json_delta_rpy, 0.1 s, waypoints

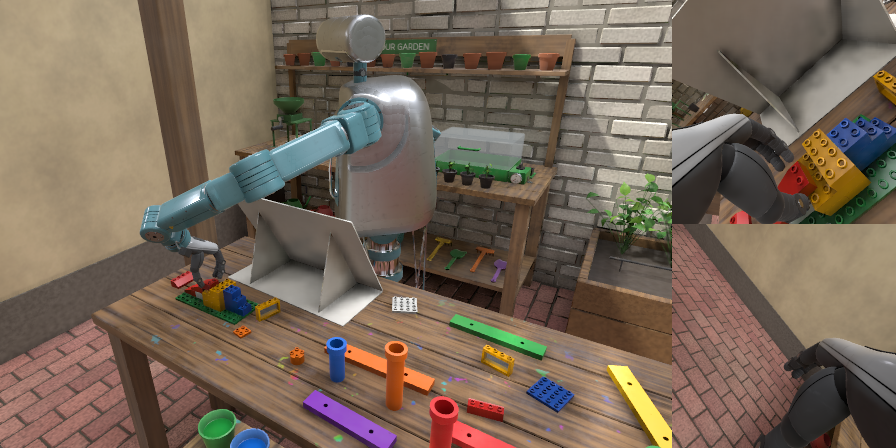R 98 -581 218, 1 -1 -100, 97 -26 1, 96, tips 15 -12 123, 21 106 124, 4 106 125. L 462 345 73, -1 -2 -100, 47 88 -2, 39, tips 15 -20 124, 24 -74 126, 6 -74 126. Base. Camera 34 1312 654, 8 -91 -40, -100 -8 -2

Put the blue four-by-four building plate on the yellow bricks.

{"right": {"position": {"x": 0.1, "y": 0.3, "z": 0.0}, "rotation": {"roll": 0.6, "pitch": 0.2, "yaw": 0.5}, "thumb": {"thumb_x": 0.0, "thumb_y": 0.1, "thumb_z": 0.0}}, "left": {"position": {"x": 0.0, "y": -0.1, "z": -0.3}, "grip": 0.60, "thumb": {"thumb_x": -0.1, "thumb_y": 23.5, "thumb_z": 0.3}, "index": {"index_x": -4.7, "index_y": -25.4, "index_z": -0.1}, "middle": {"middle_x": -0.6, "middle_y": 27.0, "middle_z": -31.5}}, "base": {"forward": -0.4, "left": 0.1, "turn_left": 0.0}}
